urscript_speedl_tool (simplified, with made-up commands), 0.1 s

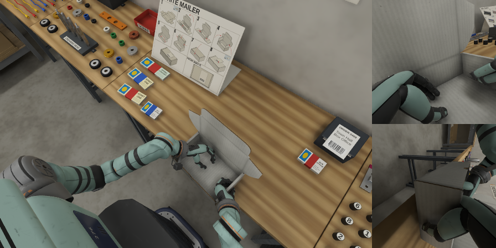R 97 802 167, 59 69 43, -66 10 75, 4, tips 19 33 103, 18 50 103, 4 50 103. L 18 809 257, 40 82 -41, -81 10 -58, 24, tips 12 -21 105, 17 -57 105, 3 -59 106. Base. Camera 1678, -7 88 47, 100 8 0

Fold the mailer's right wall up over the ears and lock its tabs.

right: speedl(in_tool([0.016, -0.002, 0.012, 0.13, 0.00, -0.07]), a=5)
right: rq_move(255)
right: set_thumb([0.023, 0.005, -0.007])
right: set_index([0.003, -0.011, 0.001])
right: set_middle([0.000, 0.000, 0.000])
left: speedl(in_tool([0.000, 0.000, 0.000, 0.00, 0.00, 0.00]), a=5)
left: rq_move(190)
left: set_thumb([0.000, 0.000, 0.000])
left: set_index([0.000, 0.000, 0.000])
left: set_middle([0.000, 0.000, 0.000])
set_base([0.000, 0.000, 0.00])
